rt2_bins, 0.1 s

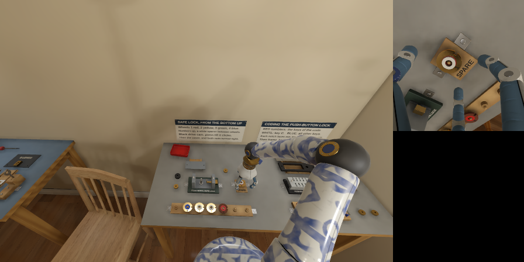R 509 -79 51, 1 -1 -100, -99 -11 -1, 91, tips 0 -74 147, 37 21 152, -37 21 153. Base. Camera 25 154 805, 77 3 -64, 4 -100 0

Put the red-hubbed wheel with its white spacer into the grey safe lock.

0 128 128 128 128 128 128 114 128 129 128 126 127 128 130 127 128 128 128 128
